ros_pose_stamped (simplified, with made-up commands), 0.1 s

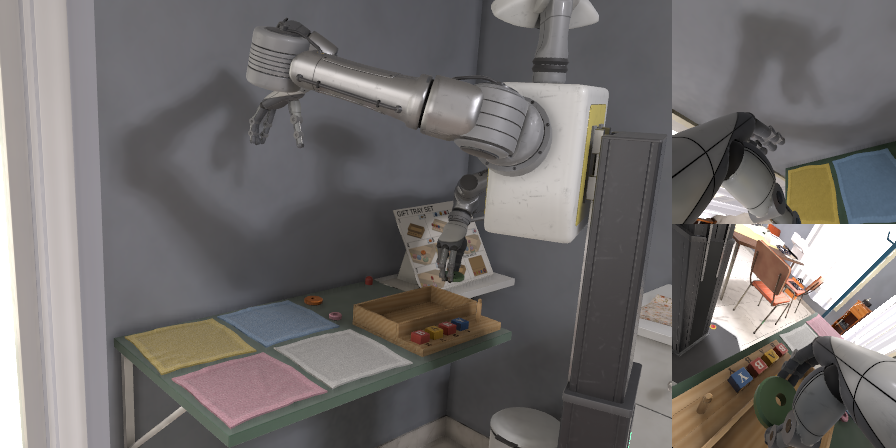R 342 -410 154, 0 -1 -100, 5 100 -1, 59, tips 12 12 134, 26 87 135, 7 87 135, -11 47 60. L 675 -17 528, 0 0 -100, -100 0 0, 104, tips 9 10 133, 25 -112 135, 6 -113 135, -11 -113 131. Base. Camera -195 1266 669, 47 -86 -22, -87 -49 4
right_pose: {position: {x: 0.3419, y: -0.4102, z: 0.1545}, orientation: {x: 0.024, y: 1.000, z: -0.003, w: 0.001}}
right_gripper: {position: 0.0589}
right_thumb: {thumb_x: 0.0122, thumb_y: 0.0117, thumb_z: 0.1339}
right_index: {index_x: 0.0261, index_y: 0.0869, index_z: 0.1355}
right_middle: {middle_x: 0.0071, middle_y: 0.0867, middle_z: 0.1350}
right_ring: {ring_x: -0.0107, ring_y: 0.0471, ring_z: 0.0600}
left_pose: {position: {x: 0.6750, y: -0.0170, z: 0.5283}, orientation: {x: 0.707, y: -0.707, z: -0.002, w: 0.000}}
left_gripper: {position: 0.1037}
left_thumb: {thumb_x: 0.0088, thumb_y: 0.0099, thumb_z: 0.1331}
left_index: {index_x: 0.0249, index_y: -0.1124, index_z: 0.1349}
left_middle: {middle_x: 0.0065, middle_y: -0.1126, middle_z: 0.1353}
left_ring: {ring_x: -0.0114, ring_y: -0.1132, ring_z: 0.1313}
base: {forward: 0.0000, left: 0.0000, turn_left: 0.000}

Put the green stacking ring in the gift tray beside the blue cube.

right_pose: {position: {x: 0.2960, y: -0.4209, z: 0.1504}, orientation: {x: -0.039, y: 0.999, z: -0.001, w: -0.002}}
right_gripper: {position: 0.0440}
right_thumb: {thumb_x: 0.0132, thumb_y: 0.0333, thumb_z: 0.1314}
right_index: {index_x: 0.0248, index_y: 0.0753, index_z: 0.1343}
right_middle: {middle_x: 0.0069, middle_y: 0.0762, middle_z: 0.1330}
right_ring: {ring_x: -0.0107, ring_y: 0.0465, ring_z: 0.0601}
left_pose: {position: {x: 0.6749, y: -0.0169, z: 0.5283}, orientation: {x: 0.707, y: -0.707, z: -0.001, w: 0.000}}
base: {forward: -0.0002, left: 0.0000, turn_left: 0.000}
